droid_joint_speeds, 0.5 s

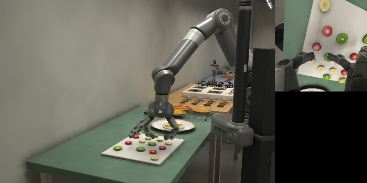R joints -55 22 39 118 -35 52 30, 72 469 57, 2 4 -100, 44 90 4, 37, tips 0 -32 158, 30 123 158, 0 29 160, -30 125 157. Torso joints 666. Base. Camera -1220 970 510, 94 -29 -17, -29 -96 1

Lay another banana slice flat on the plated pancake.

[-0.42, 0.34, 0.04, -0.41, -0.28, 0.26, -0.22, 0.75, 0.000, 0.000, 0.000, 0.000, 0.000, 0.000, 0.000, 0.000, 0.000, 0.000, 0.000, 0.000, 0.000, 0.000, 0.000, 0.000]
